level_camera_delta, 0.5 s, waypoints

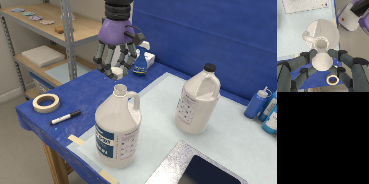R -35 282 470, 1 100 0, -71 1 -71, 20, tips 19 -18 145, 18 17 144, -18 18 145, -18 -20 145. Camera 634, 6 59 80, 99 -11 0

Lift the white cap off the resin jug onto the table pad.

R408520562500541501485t499521490i502470485m502469483r502531484
